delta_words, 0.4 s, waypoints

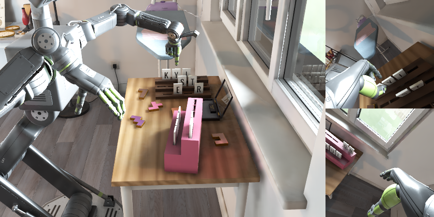R -177 446 809, 0 100 0, 100 0 -10, 96, tips 15 -12 123, 21 106 124, 4 106 125, -13 107 122, -28 104 102. L 58 654 1704, 0 100 -1, 5 -1 -100, 10, tips 15 -29 125, 15 -64 125, 6 -43 74, -10 -40 66, -21 -39 59. Base. Camera 812, -1 48 88, 100 2 0

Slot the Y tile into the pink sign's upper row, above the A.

R down 1 near 1 L down 14 away 16 tipaway 0 close 1t500500500i500500500m500500500r500500499l499500500 B500500500
